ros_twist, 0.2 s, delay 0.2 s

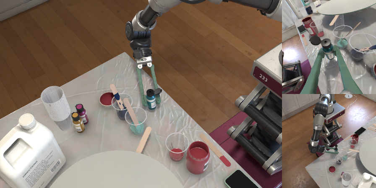R 489 -255 71, 36 75 -55, 89 -45 -4, 30. Camera 878 322 1003, -32 -53 -79, -81 58 -6

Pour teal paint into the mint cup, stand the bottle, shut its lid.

twist: {linear: {x: 0.005, y: 0.006, z: 0.093}, angular: {x: 0.50, y: 0.32, z: -0.27}}
gripper: {position: 0.026}
